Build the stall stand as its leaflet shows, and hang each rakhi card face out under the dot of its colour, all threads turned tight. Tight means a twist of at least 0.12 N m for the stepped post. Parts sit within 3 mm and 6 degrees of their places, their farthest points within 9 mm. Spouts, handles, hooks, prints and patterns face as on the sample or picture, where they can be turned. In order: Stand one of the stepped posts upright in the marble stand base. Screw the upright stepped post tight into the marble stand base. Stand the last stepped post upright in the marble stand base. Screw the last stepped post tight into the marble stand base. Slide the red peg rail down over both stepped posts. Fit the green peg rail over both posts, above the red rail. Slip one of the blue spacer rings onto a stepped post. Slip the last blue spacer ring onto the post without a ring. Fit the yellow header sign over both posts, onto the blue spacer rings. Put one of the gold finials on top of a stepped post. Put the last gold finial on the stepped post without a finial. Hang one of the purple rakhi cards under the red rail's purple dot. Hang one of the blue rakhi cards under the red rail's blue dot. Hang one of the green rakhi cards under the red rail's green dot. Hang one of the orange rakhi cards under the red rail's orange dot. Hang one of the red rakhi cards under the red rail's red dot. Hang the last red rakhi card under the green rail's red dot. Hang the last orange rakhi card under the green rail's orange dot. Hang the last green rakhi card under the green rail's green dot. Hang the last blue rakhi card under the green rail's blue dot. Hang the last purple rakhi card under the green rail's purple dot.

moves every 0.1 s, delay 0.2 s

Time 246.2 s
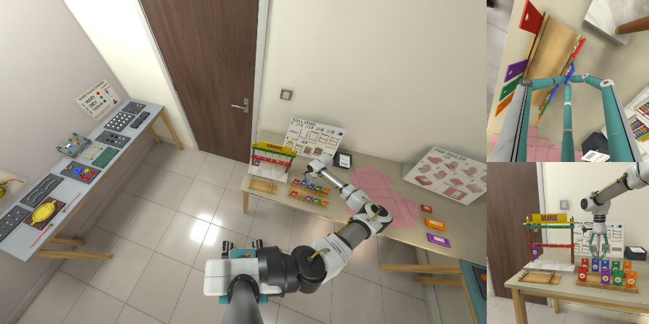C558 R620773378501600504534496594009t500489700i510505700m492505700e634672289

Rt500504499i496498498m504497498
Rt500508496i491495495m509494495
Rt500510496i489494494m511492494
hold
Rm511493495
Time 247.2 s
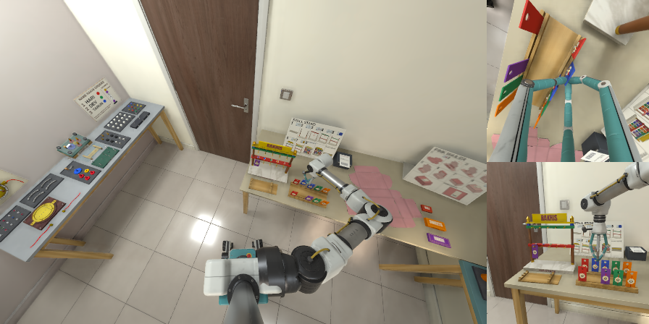C558 R620773378501600504534496594000t500492699i505504699m496503699e634672289

R481473508502500499500
R465475515504499498500
R452478518505498498500
R442483517506498498500e489502519
R436486515507498498500e488504519
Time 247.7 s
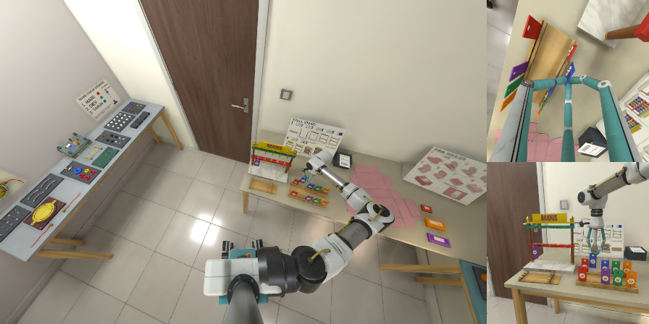C558 R615765381502600506534493594000t500492699i505504699m496503699e634670289

R433490511507498498500e487506519
R432493507507497498500e486506520
R431494504507497498500
R431495502507498498500
R431496500507498498500
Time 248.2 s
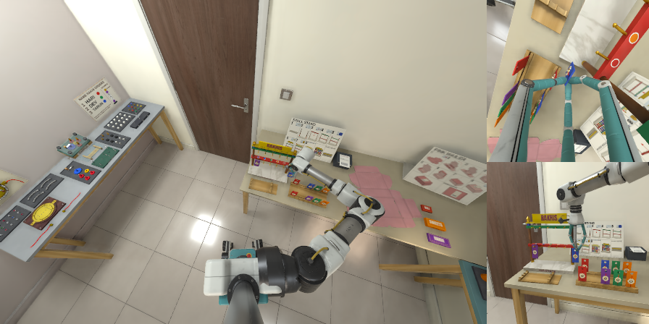C558 R590760388505599515531484594000t500492699i505504699m496503699e629672297

R431497498507498498500
R431498498507497498500
R431498500507498499500e472513526
R435498506507498499500e469512527
R442499514507498499500e467510527
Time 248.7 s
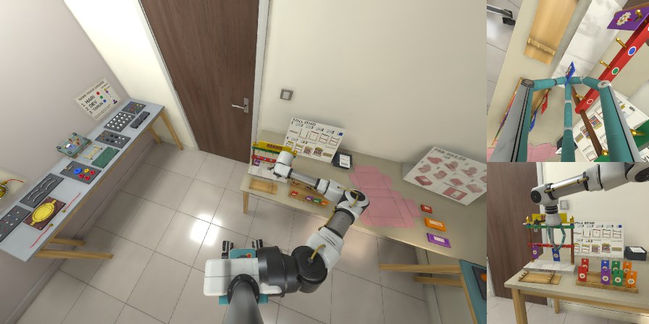C558 R562759389508596525527474593000t500492699i505504699m496503699e621677307

R459500524506498498500e470509523
R476500532505498499500e475505519
R491499531504499499500e484501512
R499498525
R501498514
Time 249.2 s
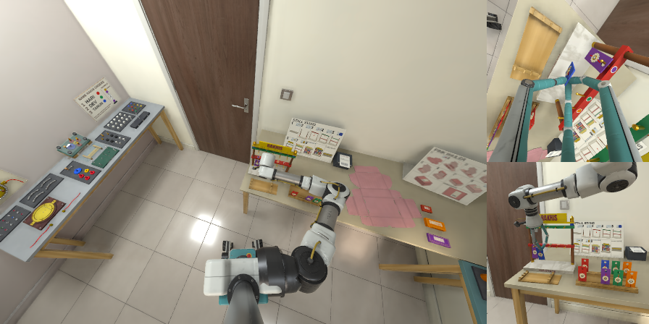C558 R542759396509594534524465591000t500492699i505504699m496503699e608681318

hold
R500499501
hold
hold
hold
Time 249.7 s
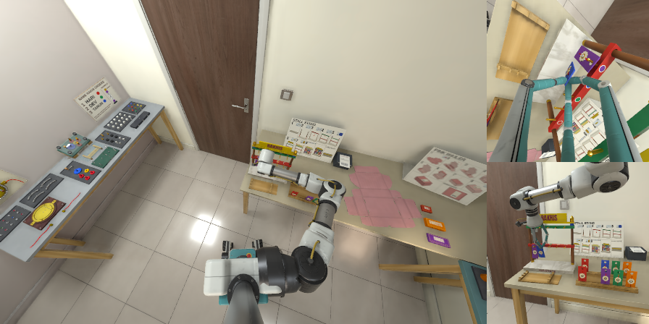C558 R542759403509593536523463590000t500492699i505504699m496503699e605681320

R500499503501500500500
R502500508501501500500
R502500511502501499500
R502500511503501499500
R502500509504500499500
R502500507504500499500
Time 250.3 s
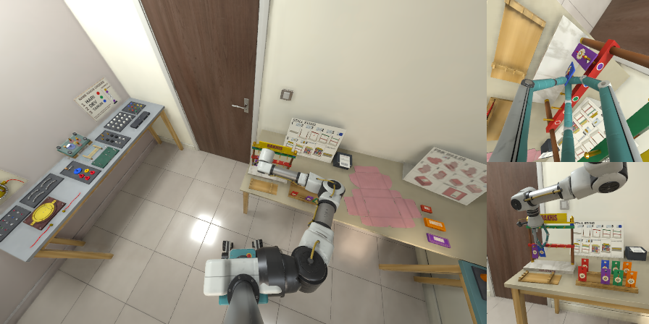C558 R543760406510593537524462589000t500492699i505504699m496503699e605681320

R501500505504500499500
R500500504504500499500
R500500503504500499500
R500500502
R500500501502500499500
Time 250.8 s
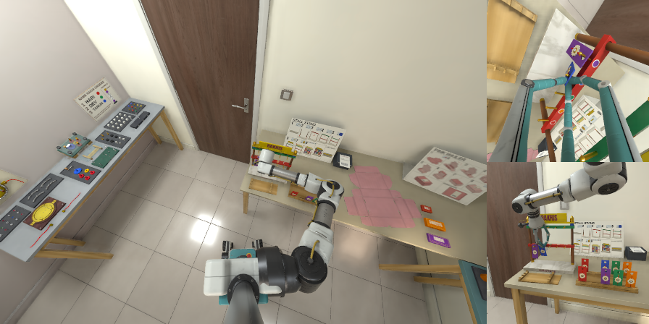C558 R544760410511590542523457587000t500492699i505504699m496503699e604682320

hold
hold
hold
Rt500507498i492495497m508494497
Rt500502499i497498499m503498499
Rt500499500i501500500m499500500
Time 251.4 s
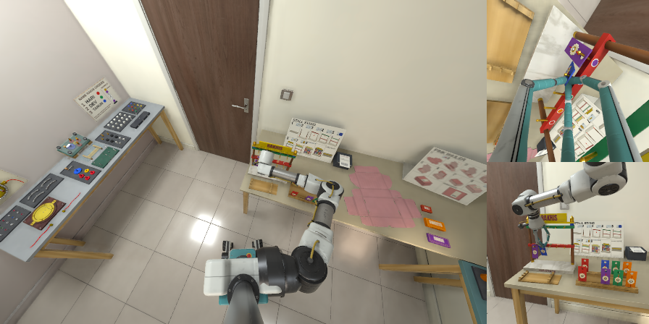C558 R544760410512589544523455586000t500492699i505503699m496503699e604683320

Rt500499500i501501500m499501500
Rt500498500i502501500m499501500
Rt500498500i503501500m498501500
Rt500494499i507503500m494503499
Rt500495500i509504501m493503500
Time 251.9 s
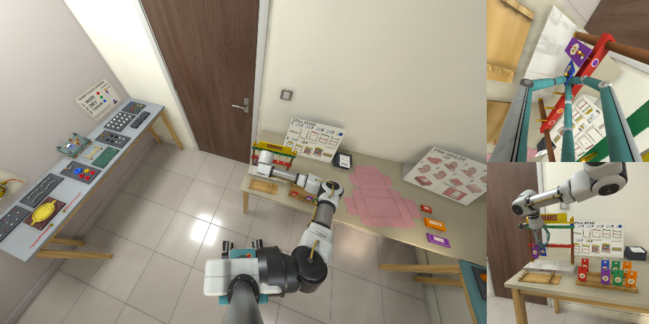C558 R544760410512589544523455586004t500490699i506505699m494505700e604683320

Ri510504501
Rt500500501i510503502m497501500
R498498499i510503502
R497494498502500500500i510502502
R496489495503500500500i510502503
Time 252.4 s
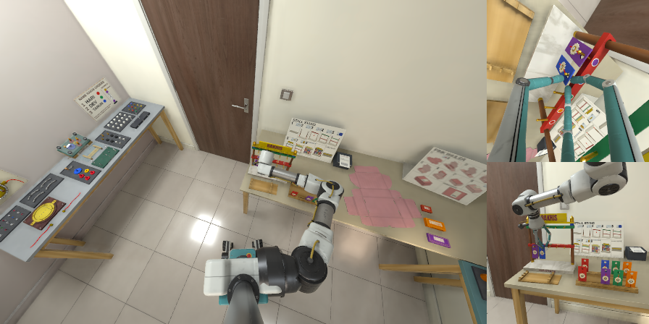C558 R544760411512589544523455586016t500484699i510508698m487508700e604683320

R492488491504500499500
R489490487504501499500i497499500
R487498485i494498499
R486505486502501499500
R490511490
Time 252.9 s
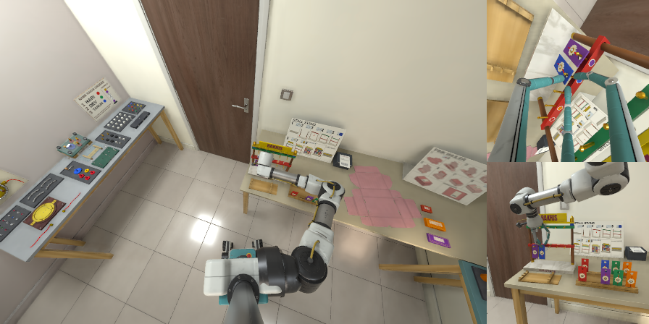C558 R542757409512587547523452584022t500485700i519510701m486508700e605683319

R494513494e497504501
R497509498e499503500
Re500501500
hold
R499499499
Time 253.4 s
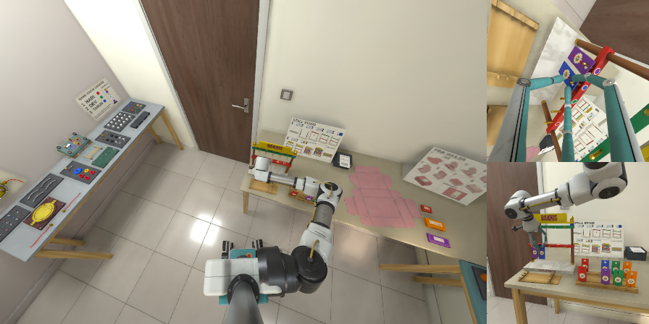C558 R539761405513587548523450583019t500485700i514508700m486508700e604685319

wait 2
R500499502
R501499504
R501499506
R501498506
R501498504
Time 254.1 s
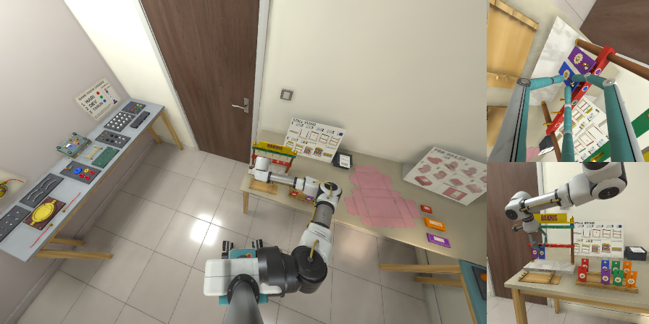C558 R539761406513587548523450583019t500485700i514508700m486508700e604686319

hold
R500499500
hold
hold
hold
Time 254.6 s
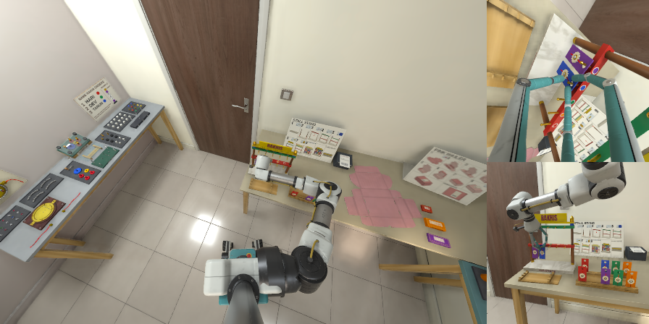C558 R540761408513587548523450583019t500485700i514508700m486508699e603685320

hold
hold
R496499491t500498500i501501500m499501500
R494498482
R495498473500501500500
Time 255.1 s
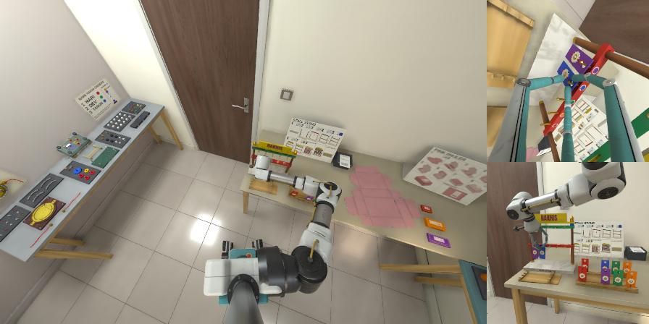C558 R540761408513587548523450583019t500485700i514508700m486508699e603685320

R498498467e513500490
R511498464498501500500
R526497462495500501500
R541496461493501502500
R551495461492501502500
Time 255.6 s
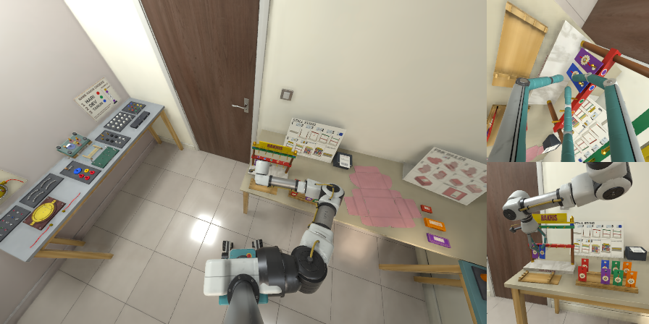C558 R540761398514587548524450583022t500483700i515509700m486509700e607686316

R556495462492501502500e547479458
R558495463491501502500
R559495465491501503500
R559496466491501503500
R560496467492501502500
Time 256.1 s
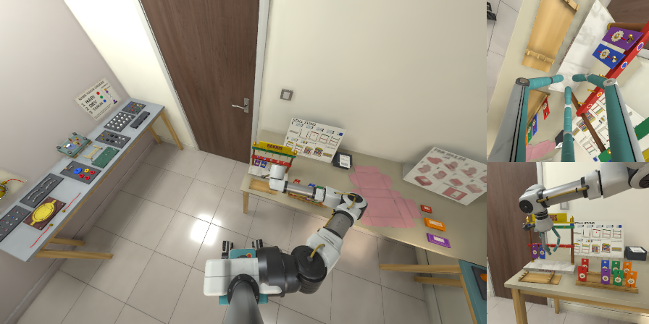C558 R560760382511592539526460588022t500483700i515509700m486509700e625680302

R560497467492501502500
R561497468491501502500
R561498469491501503500
R562499469491501502500
R562500469491501502500
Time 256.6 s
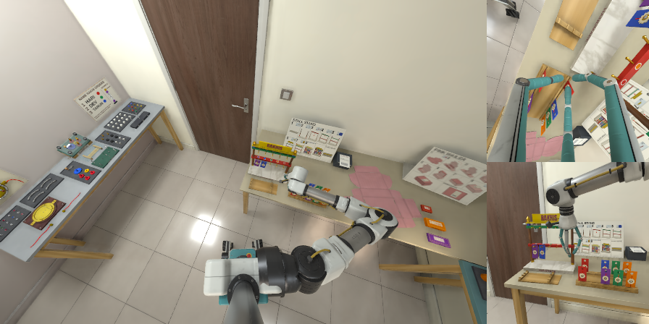C558 R584760368508596527528472592022t500483700i515509700m485509700e638670282

R562500470492501502500
R562500471492501503500
R562502471492501503500
R561504472492501503500
R556507474492501502500
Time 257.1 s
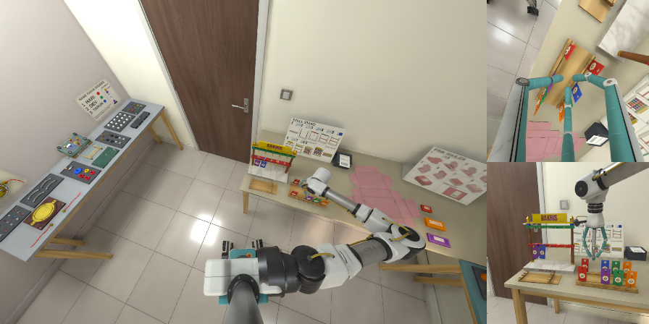C558 R610760355505599515531484594022t500483700i515509700m485509700e645662265

R548509478493501501500
R535511484
R523512489497501500500
hold
R504504497
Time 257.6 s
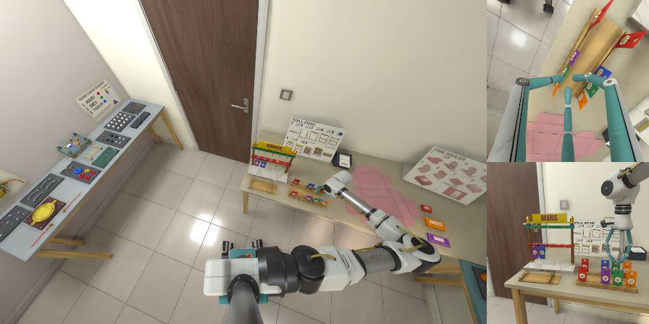C558 R632764345501600505532495595022t500483700i515509700m485509700e646658256

hold
hold
hold
R499503499
R499508499501499500500
R499512499
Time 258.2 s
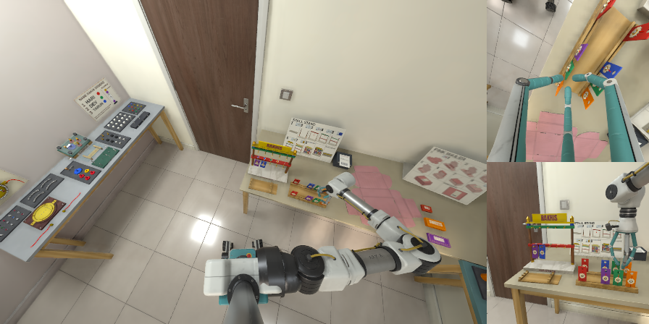C558 R635766344501600504533496594022t500483700i515509700m485509700e646658256

R499514499
R499513500
R499511500
R499507500
hold
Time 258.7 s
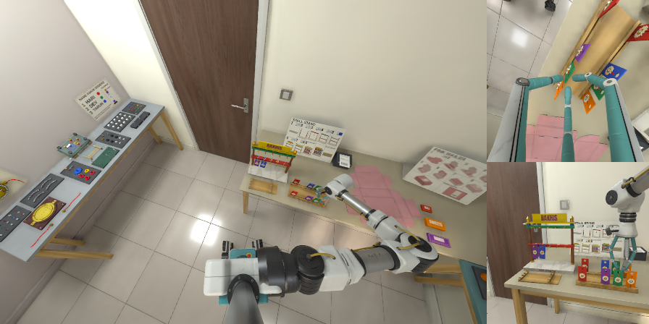C558 R635771344501600504532496595022t500483700i515509700m485509700e646660257

hold
Rt500504500i497498500m502498500
Rt500506500i495497500m504497500
Rt500506500m504497500
Rt500506500i495497500m505498500
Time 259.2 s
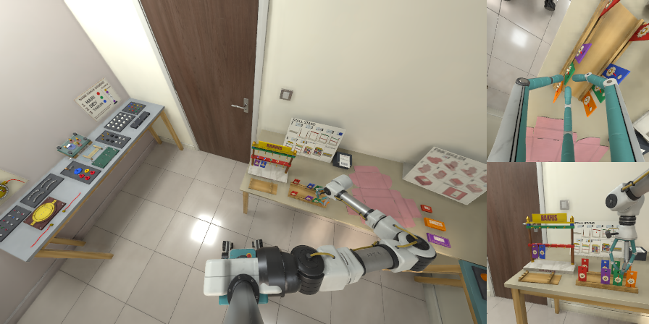C558 R635774344501600504532496595021t500483700i515508700m486509700e645660258

Rt500506500i495497500m505498500
Rt500506500i495497500m504498500
Rt500501500i495497500m504497500
Rt500503499i497498499m502498499
Rt500507497i493495496m507495497
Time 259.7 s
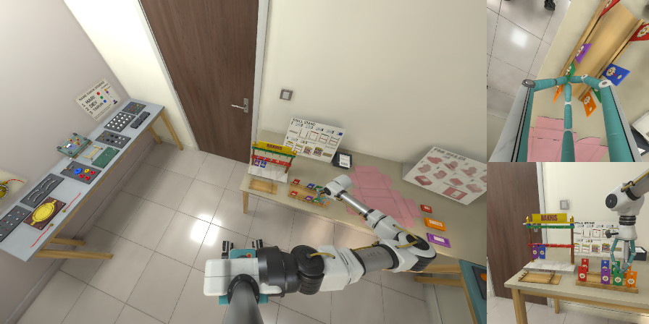C558 R635773344501600504532495595005t500492700i508505700m492505700e645660258

Rt500512495i490493494m510494495
hold
Ri492492496m508493496
Rt500509497
hold
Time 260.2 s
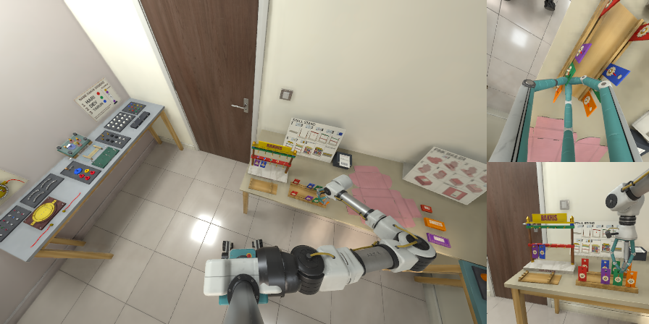C558 R635774344501600504532495595001t500493699i505505699m495505699e645660258

hold
R498490498
R497482499
R492475505501500499500
R484474513502500499500i493491497m507492497
R472476524503499499500
R461479532504499499500
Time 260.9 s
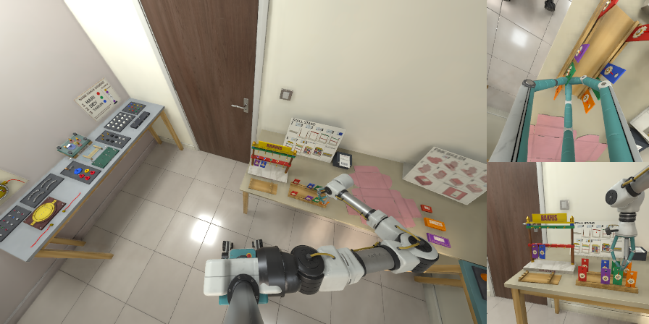C558 R635769344501600505532495595001t500493699i505504699m495505699e646659257

R451484536505499498500e495509529
R445487535506499498500
R440489533507498498500
R438492530506498498500
R437494527506498498500
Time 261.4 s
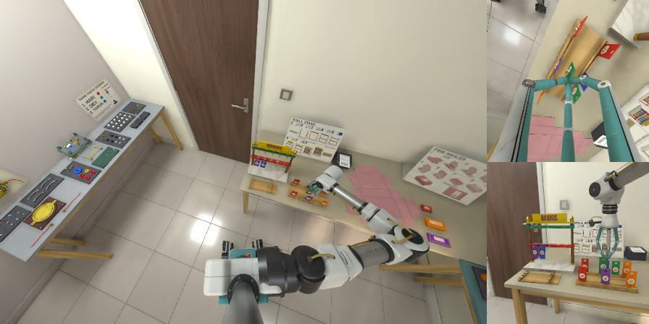C558 R619762357503599510531489595001t500493700i505504700m495504699e644662266

R436495525506499498500
R435496523507499498500
R434496522507499499500i494491496m506492496e482514537
R434497521507498499500e479513539
R434498521507498499500
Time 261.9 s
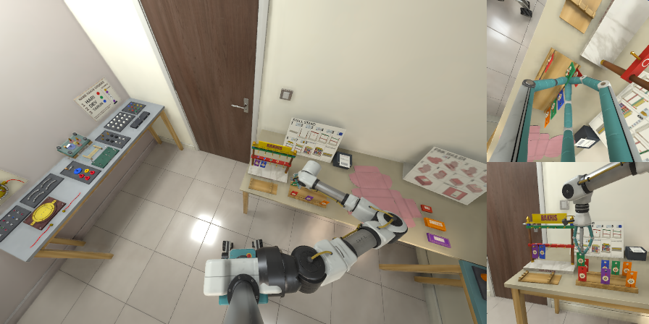C558 R591759370506598520528479594001t500493700i505504700m495504699e637669284

R435499522507498498500
R436499524507498498500
R440499530506499498500
R446499536506499499500
R460499541506499499500e468509534
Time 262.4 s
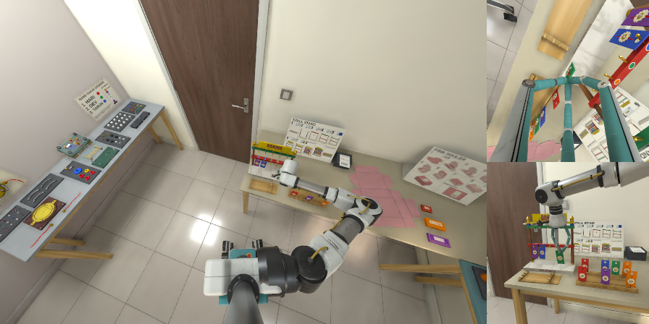C558 R568759379508596528525471592001t500492700i505503699m495504699e628675298

R476499542505499499500
R490499535504499499500t500511496i495491497m505492497
R498499527
R501498515
R501498507
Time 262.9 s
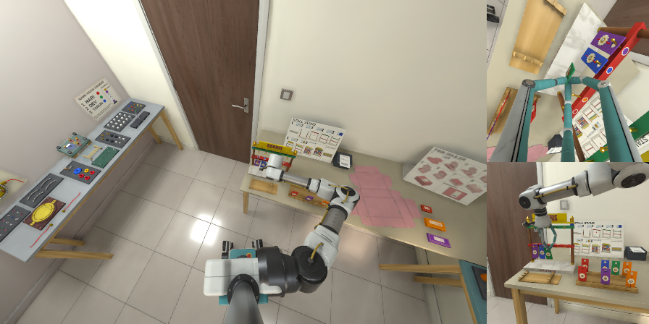C558 R553759396509593535523464590001t500492700i505503699m495504699e616679312

hold
hold
hold
R500499503500500501500
R502499507501501503500
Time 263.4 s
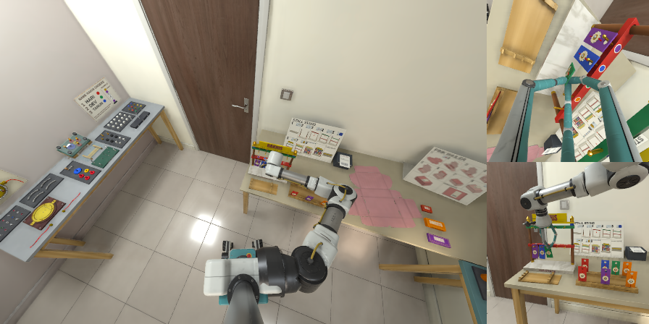C558 R554759400509593536523463590001t500492700i505503699m495504699e614679313

R503500511
R503500511503500501500
R502500510503500500500
R501500507504500499500
R501500505504500499500
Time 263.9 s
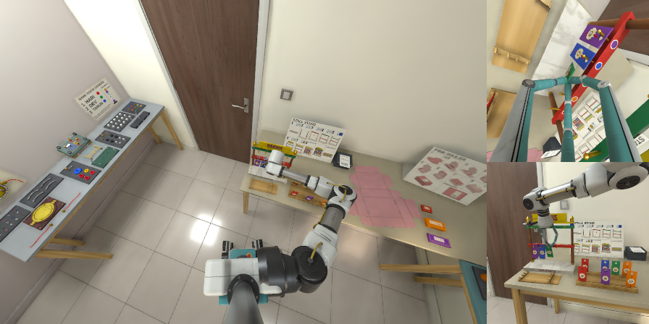C558 R555759404507592538524462589001t500492700i505503699m495504699e614679313

R500500504504500499500
R500500503504500499500
R500500502503500499500
hold
hold
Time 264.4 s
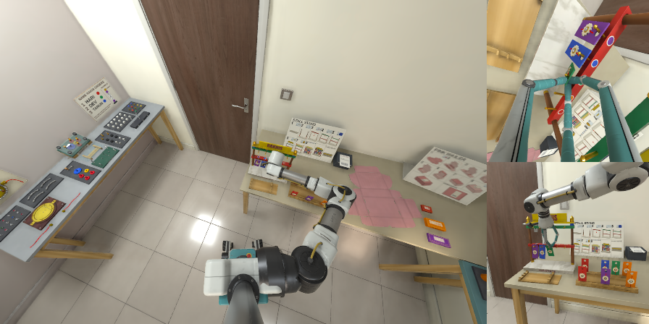C558 R555760407508590542524457587001t500492700i505503699m495503699e614681313

R499499500501500500500
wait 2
R499499499
Rt500506498i498496499m502496499
Rt500501500i500500501m500500501
Rt500499500i501500500m499500500
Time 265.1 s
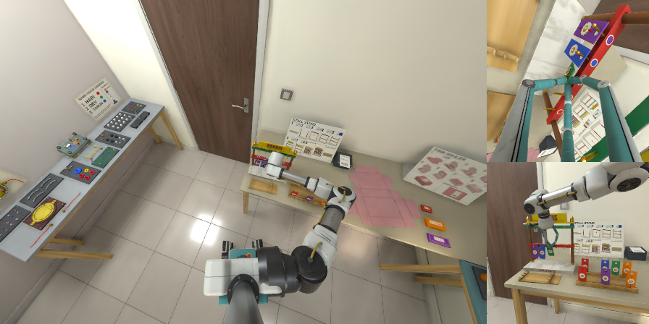C558 R556760407508590544524456586001t500492700i505503699m495503699e614681312

Rt500498500i502500500m499501500
Rt500498499i503501499m498501499
Rt500498500i504501500m497501500
Rt500494500i509504500m494503500
Rt500495500i510504501
